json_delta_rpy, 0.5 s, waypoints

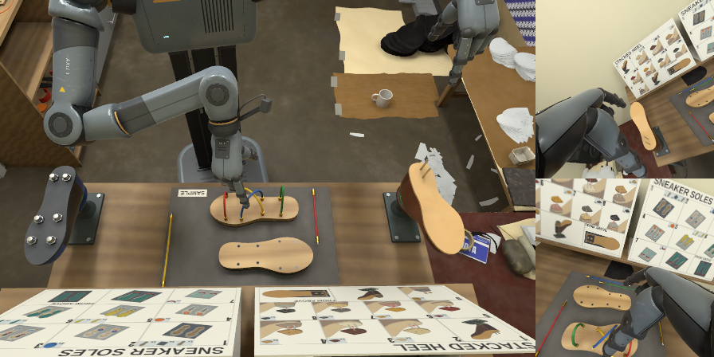R 462 57 264, 0 33 -94, 90 -42 -15, 71, tips 17 -13 122, 29 105 124, 6 44 75, -13 40 66. L 402 454 515, 0 0 -100, -100 0 0, 71, tips 17 13 122, 29 -105 123, 6 -44 75, -13 -40 67. Base. Camera 866 6 998, -47 12 -87, 19 98 3

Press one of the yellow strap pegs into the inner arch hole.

{"right": {"position": {"x": 1.6, "y": -4.6, "z": 1.7}, "rotation": {"roll": 0.0, "pitch": 0.0, "yaw": 3.1}, "grip": 0.61, "thumb": {"thumb_x": 0.0, "thumb_y": 9.0, "thumb_z": 2.0}, "index": {"index_x": -1.0, "index_y": -14.2, "index_z": 0.6}, "middle": {"middle_x": 0.0, "middle_y": 0.0, "middle_z": -0.1}, "ring": {"ring_x": 0.1, "ring_y": 0.0, "ring_z": -0.1}}, "left": {"position": {"x": -0.4, "y": -19.6, "z": -2.3}, "rotation": {"roll": -2.1, "pitch": 0.9, "yaw": -4.8}, "grip": 0.61, "thumb": {"thumb_x": 0.0, "thumb_y": -9.0, "thumb_z": 2.0}, "index": {"index_x": -1.5, "index_y": 14.7, "index_z": 0.6}, "middle": {"middle_x": 0.0, "middle_y": 0.0, "middle_z": -0.1}, "ring": {"ring_x": 0.2, "ring_y": 0.8, "ring_z": 0.1}}}
